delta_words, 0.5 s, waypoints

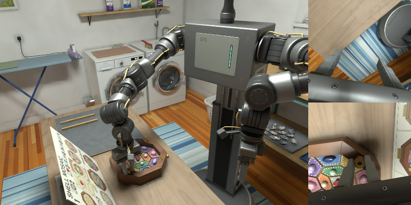R -141 689 724, 0 100 0, -84 0 -55, 23. L 271 549 564, -3 100 1, 42 0 91, 80. Base. Camera 763, -2 46 89, 100 5 0

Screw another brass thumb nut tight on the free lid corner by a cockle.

R right 1 away 1 cw 63 close 23 L away 1 B500500500
